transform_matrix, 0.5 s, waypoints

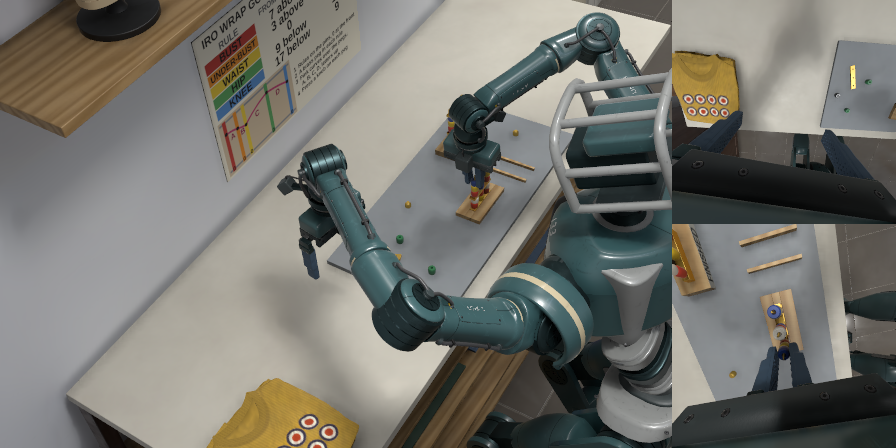R 414 -97 915, 3 -14 -99, -99 -15 0, 16. L 390 342 1087, 0 0 -100, 0 -100 0, 110. Base. Camera -439 1055 2289, 52 -46 -72, -73 -68 -10
right matrix: 0.150 -0.988 0.027 0.414 -0.978 -0.153 -0.142 -0.097 0.144 -0.005 -0.990 0.915; gripper: 0.016
left matrix: 1.000 0.001 0.001 0.390 0.001 -1.000 0.000 0.342 0.001 0.000 -1.000 1.087; gripper: 0.110
base: 0.000 0.000 0.000

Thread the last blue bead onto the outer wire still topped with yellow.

right matrix: 0.158 -0.987 0.028 0.414 -0.977 -0.160 -0.139 -0.097 0.141 -0.005 -0.990 0.915; gripper: 0.028
base: 0.000 -0.001 0.000
